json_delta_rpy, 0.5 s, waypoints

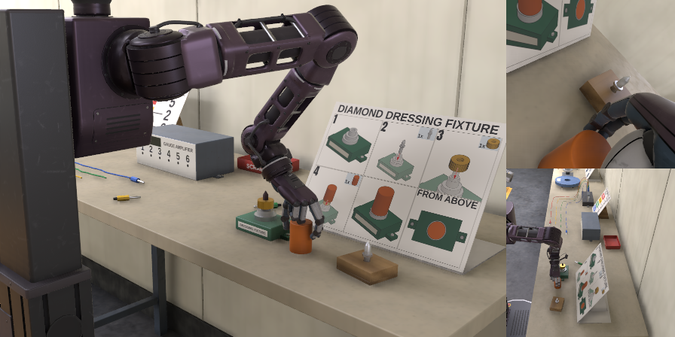R 384 -193 896, 0 0 -100, 8 -100 0, 58, tips 13 3 104, 20 73 105, 5 73 105, -8 35 49, -18 35 45. Base. Camera -509 -935 1322, 69 68 -25, 70 -71 0

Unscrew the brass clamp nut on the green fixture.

{"arm": {"position": {"x": 0.0, "y": 0.0, "z": 10.0}, "rotation": {"roll": 0.1, "pitch": 0.1, "yaw": 0.7}, "grip": 0.68, "thumb": {"thumb_x": -0.3, "thumb_y": 2.6, "thumb_z": 0.7}, "index": {"index_x": -0.6, "index_y": 0.0, "index_z": 0.0}, "middle": {"middle_x": 0.0, "middle_y": 1.3, "middle_z": -0.1}, "ring": {"ring_x": 0.0, "ring_y": -0.3, "ring_z": 5.2}, "little": {"little_x": 0.6, "little_y": -1.9, "little_z": 4.9}}, "base": {"forward": 0.2, "left": -0.1, "turn_left": 0.0}}
